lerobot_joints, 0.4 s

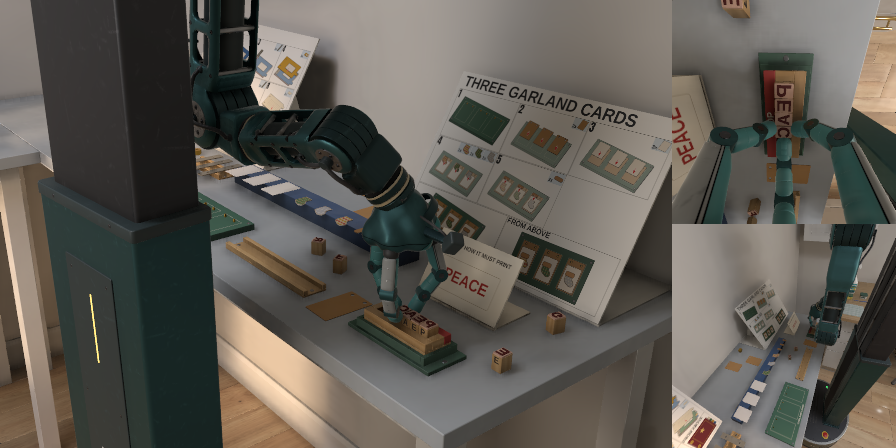R joints 93 -16 118 35 -79 123, 133 -247 900, 2 -1 -100, -81 58 -2, 14, tips 0 -19 152, 16 9 152, -8 4 148. Torso joints 811. Base. Camera -588 -870 1406, 64 66 -38, 72 -69 0
{"j1.pos": 92.8, "j2.pos": -15.9, "j3.pos": 118.2, "j4.pos": 34.6, "j5.pos": -79.2, "j6.pos": 123.2, "grip.pos": 9, "thumb_x.pos": 0.0, "thumb_y.pos": -18.8, "thumb_z.pos": 151.9, "index_x.pos": 15.5, "index_y.pos": 9.0, "index_z.pos": 151.9, "middle_x.pos": -7.7, "middle_y.pos": 4.4, "middle_z.pos": 148.1, "t1.pos": 811.0, "forward.pos": 0.0, "left.pos": 0.0, "turn_left.pos": 0.0}

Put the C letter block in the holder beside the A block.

{"j1.pos": 92.8, "j2.pos": -15.9, "j3.pos": 118.7, "j4.pos": 34.5, "j5.pos": -79.6, "j6.pos": 123.6, "grip.pos": 15, "thumb_x.pos": 0.0, "thumb_y.pos": -24.4, "thumb_z.pos": 152.1, "index_x.pos": 20.5, "index_y.pos": 11.8, "index_z.pos": 152.3, "middle_x.pos": -13.9, "middle_y.pos": 8.3, "middle_z.pos": 149.1, "t1.pos": 811.0, "forward.pos": 0.0, "left.pos": 0.0, "turn_left.pos": 0.0}
